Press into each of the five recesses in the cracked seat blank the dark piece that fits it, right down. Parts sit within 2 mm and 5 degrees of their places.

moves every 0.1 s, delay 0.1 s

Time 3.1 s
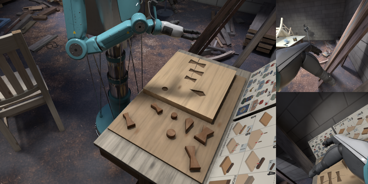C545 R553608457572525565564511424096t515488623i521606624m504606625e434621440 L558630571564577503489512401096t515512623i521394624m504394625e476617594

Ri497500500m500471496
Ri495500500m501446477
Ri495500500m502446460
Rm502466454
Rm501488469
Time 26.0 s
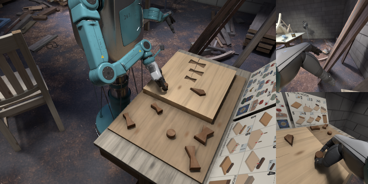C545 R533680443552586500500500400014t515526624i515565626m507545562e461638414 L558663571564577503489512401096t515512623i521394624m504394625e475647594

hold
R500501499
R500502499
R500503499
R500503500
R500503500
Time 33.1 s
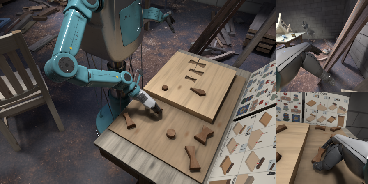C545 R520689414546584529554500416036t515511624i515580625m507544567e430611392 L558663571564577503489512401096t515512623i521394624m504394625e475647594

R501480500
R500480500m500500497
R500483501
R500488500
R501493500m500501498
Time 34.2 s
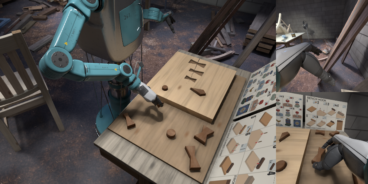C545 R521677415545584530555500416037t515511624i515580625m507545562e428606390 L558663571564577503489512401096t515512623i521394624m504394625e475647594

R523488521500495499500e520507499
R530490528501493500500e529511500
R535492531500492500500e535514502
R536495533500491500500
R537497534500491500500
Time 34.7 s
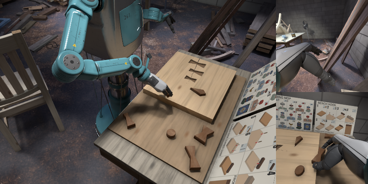C545 R533672426543583534563500422037t515511624i515580625m507545562e439610391 L558663571564577503489513401096t515512623i521394624m504394625e475647594

R537498534500492500500
R536499534500492500500e541511512
R536501534501491500500e541508513
R537503533501491499500e540508516
R536505533500492499500e539509519
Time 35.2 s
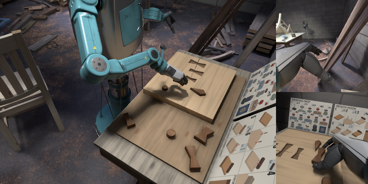C545 R553672445536583541575500433037t515511624i515580625m507545562e461617397 L558663571564577503489513401096t515512623i521394624m504394625e475647594

R535506532500492500500e537507521
R530510529500493500500e531507521
R524513523500494499500e524507520
R514515513
R505513505
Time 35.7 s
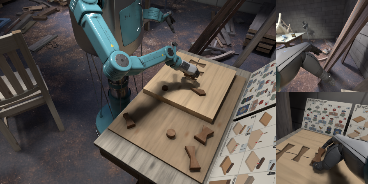C545 R570677461531583546583500445037t515511624i515580625m507545562e479621407 L558663571564577503489512401096t515512623i521394624m504394625e475647594

R500509501500500500500
R500504500
hold
hold
hold
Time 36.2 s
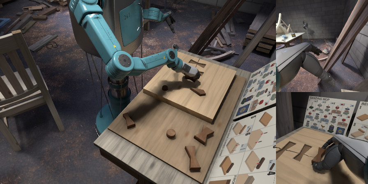C545 R571681463530583547584500445037t515511624i515580625m507545562e480623410 L558663571564577503489512401096t515512623i521394624m504394625e475647594

R500501499
R500502499
R500503499499500501500
R500503500
R501503500
R500503500
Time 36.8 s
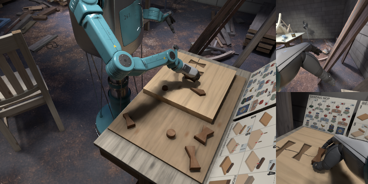C545 R572682462530584546584500445037t515511624i515580625m507545562e481624410 L558663571564577503489512401096t515512623i521394624m504394625e475647594

R500503500
R500503500
R500502500
R500502500
hold
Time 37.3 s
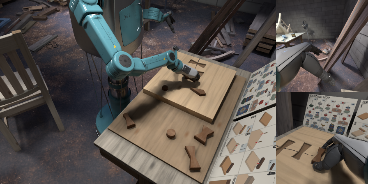C545 R572683462530584546584500445037t515510624i515580625m507545562e480624411 L558663571564577503489512401096t515512623i521394624m504394625e475647594

hold
hold
R500502500
R500504500
R500505500
R500507500t500511499i501490499
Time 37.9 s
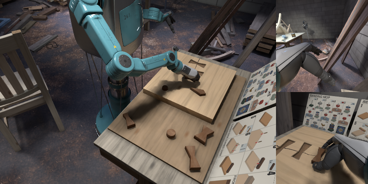C545 R572684462530584546584500445037t516510624i515580625m507545562e480625411 L558663571564577503489512401096t515512623i521394624m504394625e475647594

R500508500t499504500i500497500
R500509500500501500500t499500500i500501500
R499508500t499499500i499502500
R499507501t499499500i499503500
R500505501t499498500i499504500
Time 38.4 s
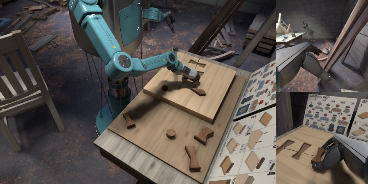C545 R572684462530583547584500445039t517509624i516580625m507545562e480625411 L558663571564577503489512401096t515512623i521394624m504394625e475647594

R499504501t499494500i500509500m500499502
Rt498490500i499514500m500499506
Rt498489500i499515500
Rt497491499i499512499m500500506
Rt497494499i499507499m500500506
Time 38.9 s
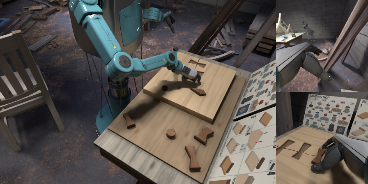C545 R572684462531583546583500445052t517501625i515592625m507544567e480625411 L558663571564577503489512401096t515512623i521394624m504394625e475647594

R499502500t498500500i500499500m500500506
R499498500t498508501i500490501m500500502
R498492499499499500500t499514501i500484502m500500497e502492495
R493484494497497501500t500515501i500485501m500500497
R486480488495495503500t501512500i501488500m500500497
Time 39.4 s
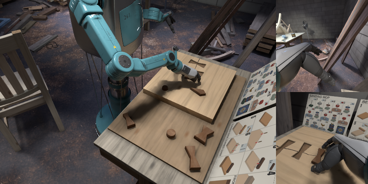C545 R571683462530584546584500445048t515504625i515589626m507544572e480624410 L558663571564577503489512401096t515512623i521394624m504394625e475647594

R475482483491492506500t500496499i500504499m500500504
R467486477488489507500t500498499i500502499
R464491474487487507500t499503499i499497499
R463493474486487507500t500510500i500489500e481472477
R463495474486487506500t500511500i500490500e480473480
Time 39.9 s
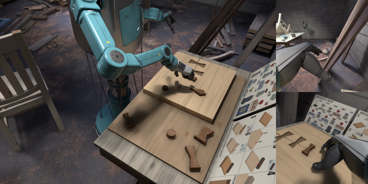C545 R557675452516593534591499459038t515510624i515582625m507544574e474612398 L558663571564577503489512401096t515512623i521394624m504394625e475647594

R463496475486487505500t500505500i500496500m500500499e478477483
R463497475486488505500t500499500i500498500m499500500e475480485
R462498475485488504500t500502500i500499500e473482487
R462499474485487503500t500503499i500495499m500499500
R462500475485487503500t500502500i500499500
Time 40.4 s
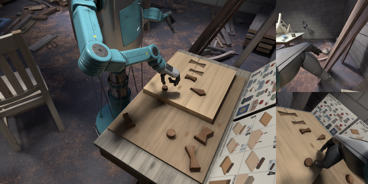C545 R536673437503599510598499481025t515518625i515573625m506544574e461600389 L558663571564577503489512401096t515512623i521394624m504394625e475647594

R463500475485488502500t500503500i500497500
R462501475485488501500t500507499i500494499m500500498
R462501475485488501500t500501500i500499500m500501500
R462502475485488500500i500502500
R461503475485488499500
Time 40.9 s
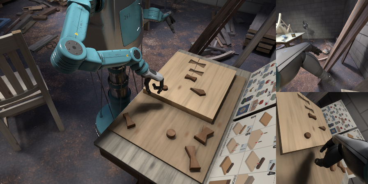C545 R516673422501598482600500505015t515525624i515567625m506543573e441594386 L558663571564577503489512401096t515512623i521394624m504394625e475647594

R461505475485488498500m500500501
R461506475486488497500i500501500
R461507476486488497500
R465508477487489497500
R470509480489491497500
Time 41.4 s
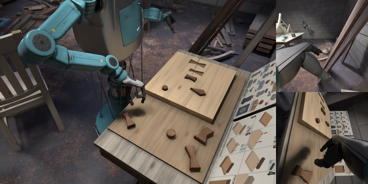C545 R495675408513589457596499527020t515522624i515571625m506544574e415589390 L558663571564577503489512401096t515512623i521394624m504394625e475647594

R477511485492493498500
R484511490495495498500
R492508494497497499500
R497504498
hold
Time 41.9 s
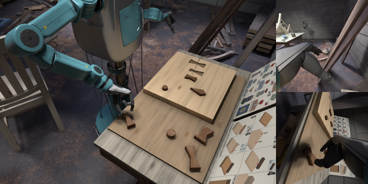C545 R485680400522582448592500539020t515522624i515572625m506544574e408586394 L558663571564577503489512401096t515512623i521394624m504394625e475647594

hold
hold
R501505499
R501511499
R501516500
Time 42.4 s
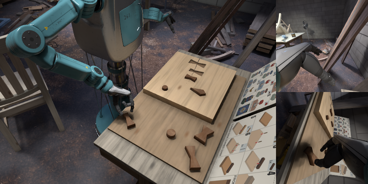C545 R485681400522582448592500539020t515522624i515572625m506544574e408586393 L558663571564577503489512401096t515512623i521394624m504394625e475647594

R501519500
R500517500
R500514500t500503500i500498500
R499509500t500505500i500496500
R500505500
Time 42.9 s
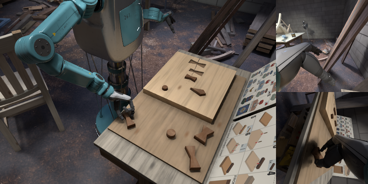C545 R485690400522582447592500539019t515523624i516571625m506544574e415591391 L558663571564577503489512401096t515512623i521394624m504394625e475647594

R500503500t500504500i500496500
R500501500t500504500i500496500
Rt500504500i500496500
Rt500504500i500496500
Rt500504500i500496500
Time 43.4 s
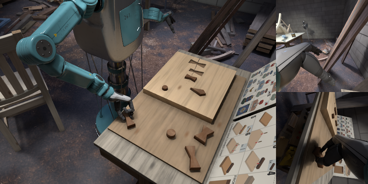C545 R485691400522582447592500539009t516530624i516564625m506544574e416592391 L558663571564577503489512401096t515512623i521394624m504394625e475647594

Rt500504500i500496500
Rt500504500i500496500
Rt499500500i500499500
Rt500504499i501496499m500500499
Rt500509497i501491497m500500497
Rt501513496i502488496
R500498500m500500497
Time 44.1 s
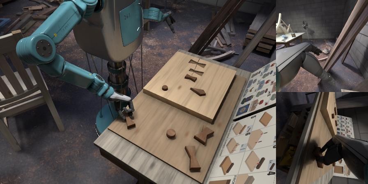C545 R485691400522582447592500539004t515533624i516561625m507544573e416592391 L558663571564577503489512401096t515512623i521394624m504394625e475647594

R500494500t501512496i502488496m500500497
R500489500m500500497
R500484500m500500497
R500480500m500500497
R500479500
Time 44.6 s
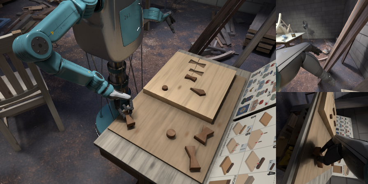C545 R485685400522582448592500539003t515534624i516561625m507544568e411588392 L558663571564577503489512401096t515512623i521394624m504394625e475647594

R500483500m500500497
R501488500
R501493500m500500497
R500497500
hold
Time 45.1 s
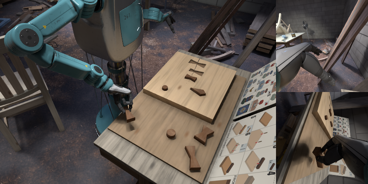C545 R485679400522582448592500539003t515534624i516561625m507544565e407585394 L558663571564577503489512401096t515512623i521394624m504394625e475647594

Rm500501499
hold
hold
R504495503500499500500
R509491508500498500500
R517489515500497500500
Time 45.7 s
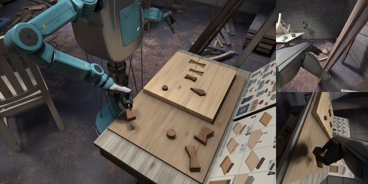C545 R486677400523582448592500540003t515534624i516561625m507545563e407585394 L558663571564577503489512401096t515512623i521394624m504394625e475647594

R526490522500495500500
R534491529500494499500
R538493533500493499500
R540495534500493500500
R541495534500493500500
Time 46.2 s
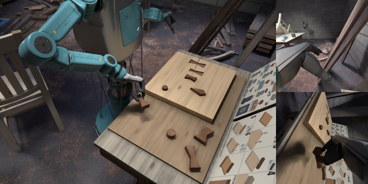C545 R502673415528582450587500549003t515534624i516561625m507545563e418591390 L558663571564577503489513401096t515512623i521394624m504394625e475647594

R540496535500493500500
R540497535500493500500e554516497
R540498535500492499500e555513501
R540499534500492499500e554511505
R540499534500492500500t502511497
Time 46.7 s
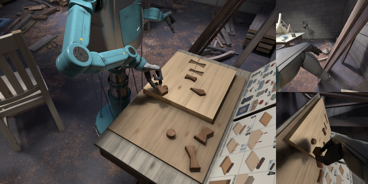C545 R527671436536582455579500562003t515534624i516561625m507545563e451602388 L558663571564577503489513401096t515512623i521394624m504394625e475647594

R541499534500493500500
R540500535500493500500
R540501535500492499500
R540501534501492499500e543502521
R540502534501493500500e543500524
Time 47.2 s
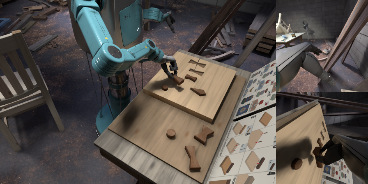C545 R547671453541582459570500571003t516534624i516561625m507545563e473606395 L558663571564577503489513401096t515512623i521394624m504394625e476648594

R540503534500493500500e540501527
R540504535500492499500e537501529
R540505534500492499500
R538507533501493500500
R535508529501494500500
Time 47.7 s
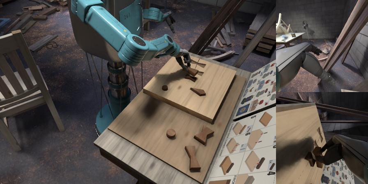C545 R569674472546582465560500580003t516534624i516561625m507545563e494606410 L558663571564577503489513401096t515512623i521394624m504394625e475647594

R529510524500494499500
R517513515
R507513506
R502510501
hold
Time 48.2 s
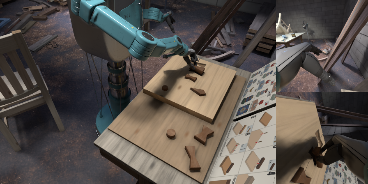C545 R579680481549582469555499584003t516534624i516561625m507545563e503609423 L558663571564577503489512401096t515512623i521394624m504394625e475647594

R500501500500499500500
hold
hold
R499502499499500498500
R498504499497500496500
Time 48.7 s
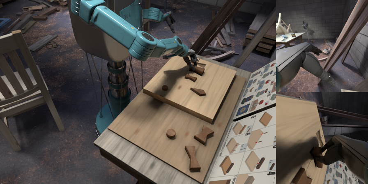C545 R580680481549581469554499584003t516534624i516561625m507545563e503610424 L558663571564577503489512401096t515512623i521394624m504394625e475647594

R498504500
R499503500
R500503500
R500503500
R500503501
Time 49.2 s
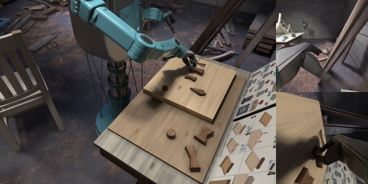C545 R579682480552579467554500584003t516534624i516561625m507545563e501612424 L558663571564577503489512401096t515512623i521394624m504394625e475647594

R500503500
R500503500
hold
hold
hold
R500502499
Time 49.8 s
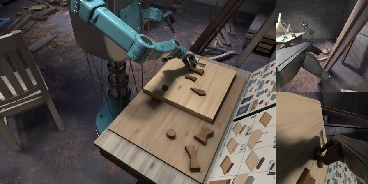C545 R579683481552579467554500584003t516534624i516561625m507545563e501613425 L558663571564577503489512401096t515512623i521394624m504394625e475647594

R500504499
R500505500
R500505500t501509497i501490497
R500507499t501503499i501497499
R500507499t501500500i500501500
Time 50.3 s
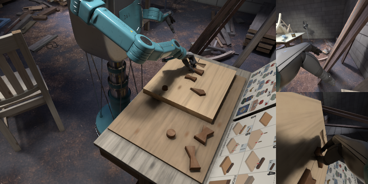C545 R579684481552579467554499584003t515534624i516560625m507545563e501614425 L558663571564577503489512401096t515512623i521394624m504394625e475647594

Rt501499500i500502500
R500505499t501498500i500503500
R500504499t501497500i500503500
R500503499t501492501i500507501m500500502
R499502499t501489501i500511501m500500504
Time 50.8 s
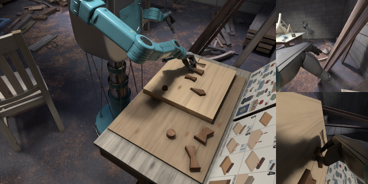C545 R579684481552579467554499584007t514532624i516562624m507545563e501614425 L558663571564577503489512401096t515512623i521394624m504394625e475647594

Rt502488501i500513501m500500505
Rt502490500i500511501m500499507
Rt502492500i500508500m499499507
R500502500t502495500
R500497500t501501500i500501500m500500503e503494498
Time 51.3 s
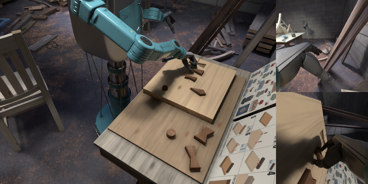C545 R579684481552579467554499584024t514520624i515575625m506544572e501614425 L558663571564577503489512401096t515512623i521394624m504394625e475647594

R499491498t501506500i500493500m500500501e503490495
R498484490500502500500t501512498i501487498m500500497
R496481480500504500500t501514498i502486498
R494484466500507500500t500496500i500503500m500500501
R491488455500510500500m500500502
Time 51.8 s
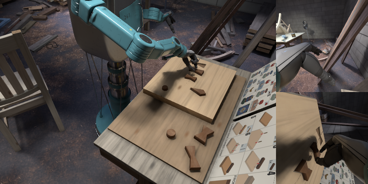C545 R578677475551579465558499582008t516531623i517564624m506544571e501610420 L558663571564577503489512401096t515512623i521394624m504394625e475647594

R490492449500511500500t499490502e479491471
R490494448500511500500m500500502e479490474
R490495448500511500500
R491496448500512500500m500500501
R490498448500512501500
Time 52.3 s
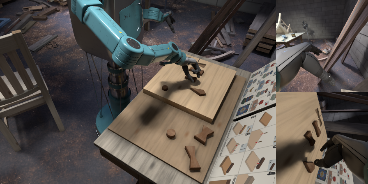C545 R572673447542579456573499568023t515521625i516573625m506543574e489605405 L558663571564577503489512401096t515512623i521394624m504394625e475647594

R490498447500511501500
R491498448500511500500e478492484
R490499448500511500500e480492486
R490499448500512500500e481494488
R490500447500512500500e482495490
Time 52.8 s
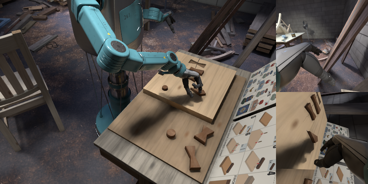C545 R566673418532579448586500551023t515521625i516573625m506544574e477602396 L558663571564577503489512401096t515512623i521394624m504394625e475647594

R490500448500511500500
R490501447499511500500
R490502448499511500500
R490502448500512500500
R490503448500512500500
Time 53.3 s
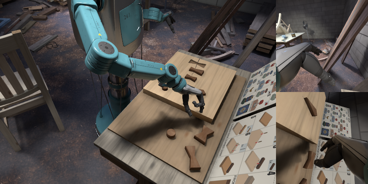C545 R561673389520579442595500532023t515521625i516573625m506544574e468600392 L558663571564577503489512401096t515512623i521394624m504394625e475647594

R490504447500511501500e497496498
R491504447500511500500e500496499
R491505449500511500500
R491507455500510500500
R493507461500508500500
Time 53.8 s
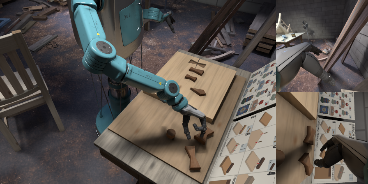C545 R555676361507580440599500511023t515521625i516573625m506544574e466599391 L558663571564577503489512401096t515512623i521394624m504394625e475647594

R495508471500506500500
R496509480499504500500
R498508490499503500500
R500504497
R500501500500500500500
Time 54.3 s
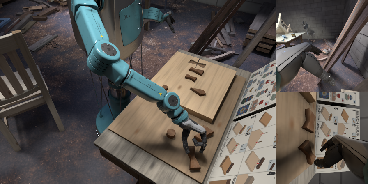C545 R553680349502579439600500503023t515521625i516573625m506544574e469602393 L558663571564577503489512401096t515512623i521394624m504394625e475647594

hold
hold
hold
R500506500
R500512500
R500517500
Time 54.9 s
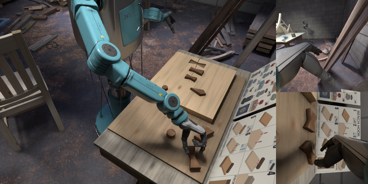C545 R553681349502579439600500503023t515521625i516573625m506544574e469603393 L558663571564577503489512401096t515512623i521394624m504394625e475647594

R501518500
R500517500
R500514500t500504500i500499501
R500509500t500506500i500497501
R500505500i500496500
